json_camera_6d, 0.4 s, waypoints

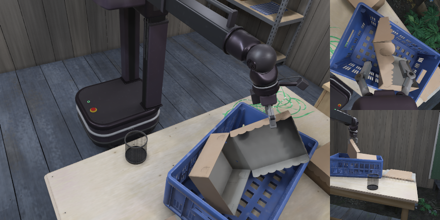R 310 27 786, 31 82 48, -14 54 -83, 60. Camera 821, 8 -74 -67
{"arm": {"position": [0.310, 0.027, 0.786], "rotation": [0.940, -0.196, -0.281, -0.135, 0.541, -0.830], "gripper": 0.060}}

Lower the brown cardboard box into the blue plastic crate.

{"arm": {"position": [0.313, 0.034, 0.789], "rotation": [0.966, -0.109, -0.236, -0.144, 0.531, -0.835], "gripper": 0.060}}
